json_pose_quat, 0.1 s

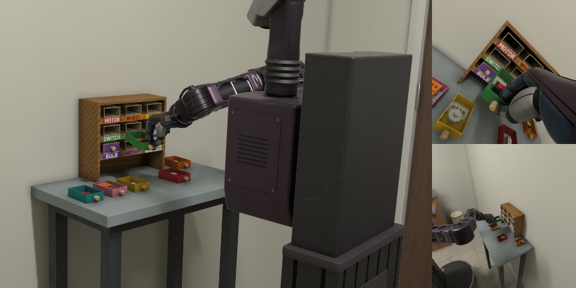R 524 -155 966, 36 -4 -93, 92 -14 36, 0, tips 12 35 104, 19 44 105, 5 44 105, -8 35 48, -18 34 44. Base. Camera -572 975 1297, 61 -77 -20, -78 -63 5
{"arm": {"position": [0.524, -0.155, 0.966], "rotation": [0.133, 0.746, 0.640, 0.126], "gripper": 0.000, "thumb": [0.012, 0.035, 0.104], "index": [0.019, 0.044, 0.105], "middle": [0.005, 0.044, 0.105], "ring": [-0.008, 0.035, 0.048], "little": [-0.018, 0.034, 0.044]}, "base": [0.000, 0.000, 0.000]}

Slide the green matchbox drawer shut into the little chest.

{"arm": {"position": [0.546, -0.121, 0.973], "rotation": [0.149, 0.754, 0.624, 0.141], "thumb": [0.014, 0.048, 0.099], "index": [0.018, 0.036, 0.102], "middle": [0.005, 0.038, 0.102]}}
